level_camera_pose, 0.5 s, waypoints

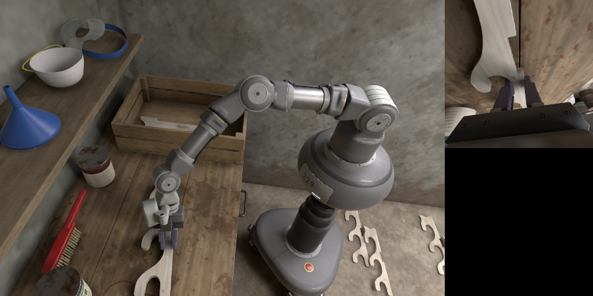R -118 858 392, 2 90 -44, 100 0 5, 25. Camera 1690, 4 73 68, 100 -5 0
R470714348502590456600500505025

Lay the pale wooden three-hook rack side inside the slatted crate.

R469675378486590458595500469000
